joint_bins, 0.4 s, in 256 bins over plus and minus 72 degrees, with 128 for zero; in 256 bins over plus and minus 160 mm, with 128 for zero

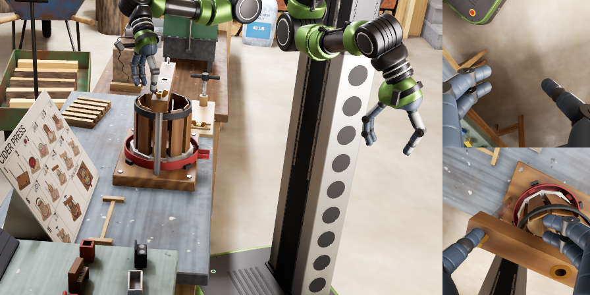R joints -8 -2 102 49 -97 97, 437 -69 293, -2 14 -99, 15 -98 -14, 72, tips 0 -49 141, 12 40 141, -12 40 142. L joints 90 -22 133 -23 -78 -145, 40 510 359, 0 0 -100, -60 80 0, 63, tips 0 41 145, 12 -39 146, -12 -39 146. Torso joints 835. Base. Camera 839 1477 905, -35 -83 -44, -93 35 8

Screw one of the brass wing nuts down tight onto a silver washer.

128 128 129 128 128 128 113 128 132 127 128 128 128 128 128 128 128 128 128 128 128 128 128 128 128 128 128 128 128 128 128 128 128 128 128 128
